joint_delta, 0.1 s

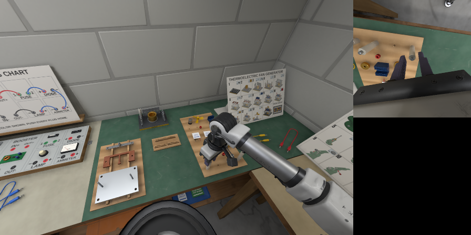R joints 105 88 -86 137 -88 94 4, 504 -198 74, 0 0 -100, -47 88 0, 30. Torso joints 664. Base. Camera 251 -12 594, 72 -11 -69, -15 -99 0

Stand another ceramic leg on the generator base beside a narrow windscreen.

R500498496501495498500500
